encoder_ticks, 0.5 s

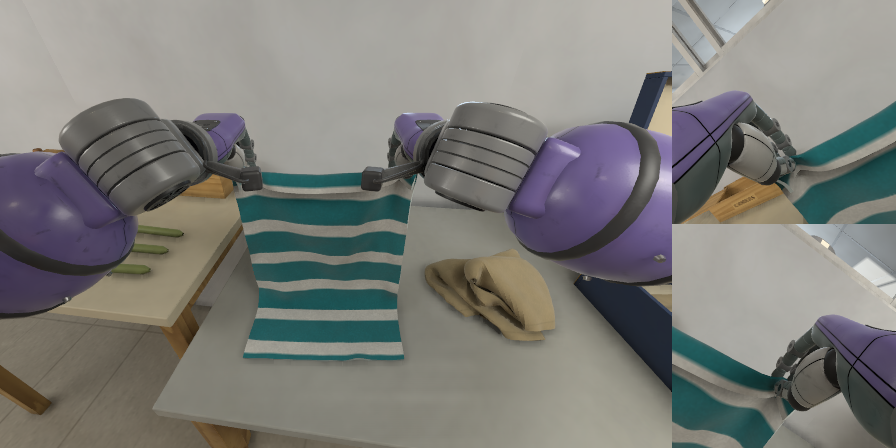R joints 107 42 -67 124 21 -87 71, 590 -99 345, 57 0 -82, 82 0 57, 0, tips 15 45 122, 23 58 125, 4 58 125, -13 52 122. L joints 91 43 -47 126 20 -86 56, 590 143 345, 57 0 -82, -82 0 -57, 0, tips 16 -43 123, 22 -58 126, 3 -55 125, -12 -49 122. Torso joints 398. Base. Head 0 36. Camera 184 0 534, 81 0 -59, 0 -100 0
3268,2523,1281,3458,2290,1059,2854,0,15,45,122,23,58,125,4,58,125,-13,52,122,3078,2536,1517,3477,2271,1071,2690,0,16,-43,123,22,-58,126,3,-55,125,-12,-49,122,398,0,0,2048,2048,2457

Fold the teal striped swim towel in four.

3231,2501,1266,3359,2265,1140,2836,0,19,70,109,20,39,117,4,49,121,-13,53,122,3054,2507,1498,3374,2250,1147,2669,0,19,-72,108,19,-35,116,4,-45,120,-12,-50,122,398,0,0,2048,2048,2458
